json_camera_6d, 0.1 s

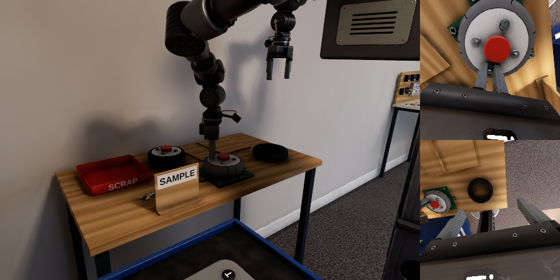R 285 -264 1117, -1 95 30, 76 -19 62, 110. L 8 52 958, -1 95 30, -8 30 -95, 13. Base. Camera 1255, 1 -95 -30
{"right": {"position": [0.285, -0.264, 1.117], "rotation": [-0.645, -0.238, 0.726, 0.764, -0.187, 0.618], "gripper": 0.110}, "left": {"position": [0.008, 0.052, 0.958], "rotation": [0.997, 0.030, -0.071, -0.077, 0.301, -0.950], "gripper": 0.013}, "base": [0.000, 0.000, 0.000]}

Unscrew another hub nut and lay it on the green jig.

{"right": {"position": [0.285, -0.264, 1.117], "rotation": [-0.645, -0.238, 0.726, 0.764, -0.187, 0.618], "gripper": 0.110}, "left": {"position": [0.008, 0.053, 0.956], "rotation": [0.923, -0.111, 0.368, 0.384, 0.284, -0.879], "gripper": 0.023}, "base": [0.000, 0.000, 0.000]}
